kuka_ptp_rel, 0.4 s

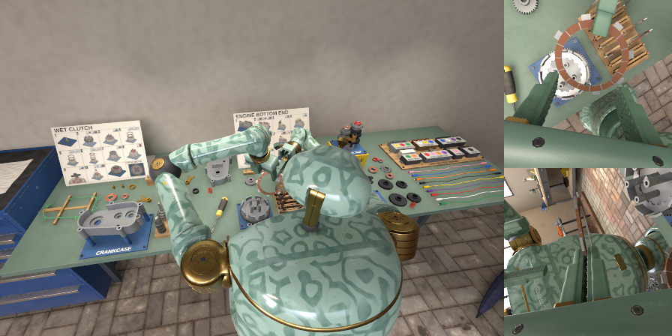R joints 75 16 -48 62 -107 137 139, 478 -39 214, -66 67 -35, 24 -25 -94, 2. L joints 110 25 -75 116 128 -110 83, 422 22 274, 25 -23 -94, -70 -71 -1, 63. Torso joints 303. Base. Camera -191 174 865, 74 -12 -67, -17 -99 -1

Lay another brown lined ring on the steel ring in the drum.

R: PTP_REL {A1 0.14, A2 -0.09, A3 -0.14, A4 -0.33, A5 -0.01, A6 0.07, A7 -0.23}
R: GRIP(0.0)
L: PTP_REL {A1 -0.77, A2 -0.38, A3 -0.92, A4 -0.08, A5 -2.00, A6 1.30, A7 2.63}
